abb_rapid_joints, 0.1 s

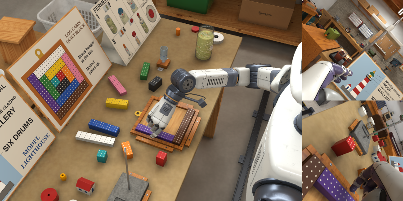R joints 26 47 -35 115 72 -62 -56, 488 -145 37, 38 6 -92, -1 100 6, 21, tips 15 22 124, 15 70 125, 7 45 63, -10 43 56, -22 42 51. L joints -5 19 51 124 80 -63 49, 454 421 257, 65 -76 -6, -76 -65 -3, 96, tips 15 12 123, 21 -106 124, 4 -106 125, -13 -107 122, -28 -104 102. Torso joints 660. Base. Camera 197 569 1043, 27 -62 -74, -92 -39 0
T_ROB_R: MoveAbsJ [26.1,46.7,-35.2,115.1,71.8,-62.2,-56.2], vmax, fine, tool0;
T_ROB_R: g_MoveTo 21.0;
T_ROB_R: Set_thumb [15.2,21.5,124.2];
T_ROB_R: Set_index [15.3,69.7,125.1];
T_ROB_R: Set_middle [6.7,45.3,62.5];
T_ROB_R: Set_ring [-10.1,42.8,55.9];
T_ROB_R: Set_little [-22.0,42.3,51.0];
T_ROB_L: MoveAbsJ [-4.9,19.0,51.2,123.6,80.0,-63.0,48.7], vmax, fine, tool0;
T_ROB_L: g_MoveTo 96.0;
T_ROB_L: Set_thumb [15.0,12.0,123.1];
T_ROB_L: Set_index [21.1,-105.6,124.2];
T_ROB_L: Set_middle [4.0,-106.2,125.3];
T_ROB_L: Set_ring [-12.6,-106.9,121.5];
T_ROB_L: Set_little [-28.1,-104.4,102.2];
Set_torso [659.6];
Set_base [0.0,0.0,0.0];

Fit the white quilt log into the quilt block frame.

T_ROB_R: MoveAbsJ [31.8,43.1,-36.4,111.1,73.1,-65.6,-57.0], vmax, fine, tool0;
T_ROB_R: g_MoveTo 22.1;
T_ROB_R: Set_thumb [15.3,20.8,124.2];
T_ROB_R: Set_index [15.4,71.6,125.1];
T_ROB_R: Set_middle [6.7,44.3,68.0];
T_ROB_R: Set_ring [-10.1,40.8,60.9];
T_ROB_R: Set_little [-21.5,41.3,54.5];
T_ROB_L: MoveAbsJ [-4.8,19.1,51.0,123.4,79.9,-63.0,48.6], vmax, fine, tool0;
